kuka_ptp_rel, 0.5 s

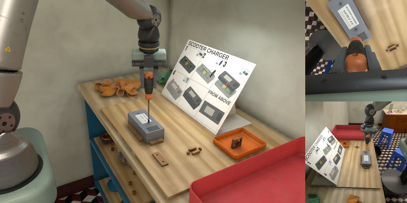R joints -27 21 -16 106 7 55 125, 504 121 1028, 0 0 -100, 90 -44 0, 32. Torso joints 535. Camera 119 -633 1391, 42 79 -45, 88 -47 1

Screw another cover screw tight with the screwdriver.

PTP_REL {A1 -6.69, A2 0.54, A3 -8.03, A4 0.52, A5 3.85, A6 -0.01, A7 39.29}
GRIP(21.8)
